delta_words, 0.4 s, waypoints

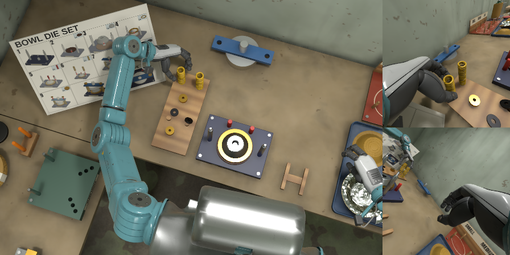R 435 1296 275, -17 86 48, -25 -51 83, 19, tips 15 30 125, 23 64 125, 6 64 125. L -52 1401 593, 34 87 -37, -74 0 -67, 44, tips 15 -18 125, 24 -76 125, 7 -76 126. Base. Camera 1489, -1 96 28, 100 1 0

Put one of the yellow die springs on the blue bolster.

R right 0 open 1t500500500i500500500m500499500 L right 0 close 13t500493500i500505500m500507500 B500500500
